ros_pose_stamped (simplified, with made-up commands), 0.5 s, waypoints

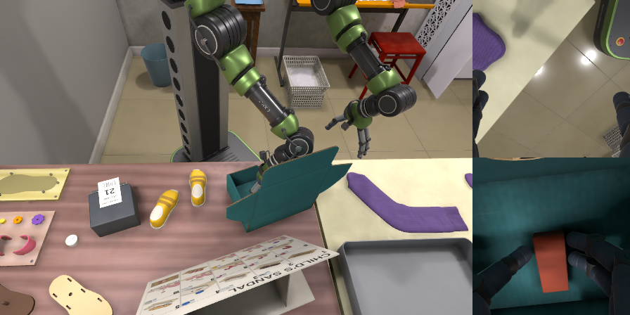R 528 -158 20, 1 3 -100, 26 96 3, 36, tips 0 -29 145, 12 24 147, -12 25 146. L 554 161 100, 0 0 -100, -100 0 0, 126, tips 0 75 145, 12 -74 147, -12 -74 147. Base. Camera 806 -535 795, -47 39 -79, 60 80 4
right_pose: {position: {x: 0.5281, y: -0.1576, z: 0.0204}, orientation: {x: 0.133, y: 0.991, z: 0.016, w: 0.004}}
right_gripper: {position: 0.0363}
right_thumb: {thumb_x: 0.0000, thumb_y: -0.0290, thumb_z: 0.1451}
right_index: {index_x: 0.0115, index_y: 0.0240, index_z: 0.1467}
right_middle: {middle_x: -0.0115, middle_y: 0.0247, middle_z: 0.1465}
left_pose: {position: {x: 0.5539, y: 0.1609, z: 0.0998}, orientation: {x: 0.707, y: -0.707, z: -0.001, w: 0.001}}
left_gripper: {position: 0.1261}
left_thumb: {thumb_x: 0.0000, thumb_y: 0.0752, thumb_z: 0.1454}
left_index: {index_x: 0.0115, index_y: -0.0741, index_z: 0.1465}
left_middle: {middle_x: -0.0115, middle_y: -0.0741, middle_z: 0.1465}
base: {forward: 0.0000, left: 0.0000, turn_left: 0.000}

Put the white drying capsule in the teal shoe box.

right_pose: {position: {x: 0.5201, y: -0.1702, z: 0.1165}, orientation: {x: 0.124, y: 0.992, z: 0.016, w: 0.004}}
right_gripper: {position: 0.0478}
right_thumb: {thumb_x: 0.0000, thumb_y: -0.0332, thumb_z: 0.1456}
right_index: {index_x: 0.0115, index_y: 0.0320, index_z: 0.1467}
right_middle: {middle_x: -0.0115, middle_y: 0.0317, middle_z: 0.1464}
left_pose: {position: {x: 0.5543, y: 0.1607, z: 0.0998}, orientation: {x: 0.707, y: -0.707, z: -0.002, w: 0.001}}
base: {forward: 0.0001, left: 0.0000, turn_left: 0.000}
